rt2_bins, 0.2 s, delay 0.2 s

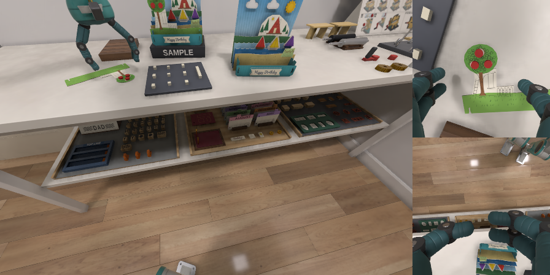R 435 -215 275, 0 0 -100, -48 88 0, 17, tips 0 -18 129, 12 16 131, -12 16 131. L 520 423 50, 1 -1 -100, -80 61 -1, 97, tips 0 59 146, 12 -56 147, -12 -56 147. Base. Head 18 50. Camera 181 24 218, 61 20 -77, 31 -95 0

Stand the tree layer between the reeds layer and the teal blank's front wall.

0 128 128 128 128 128 128 222 128 128 128 128 128 128 128 128 128 128 129 128 129 128 130 114 128 124 128 128 134 121 128 134 121 128 128 128 128 128
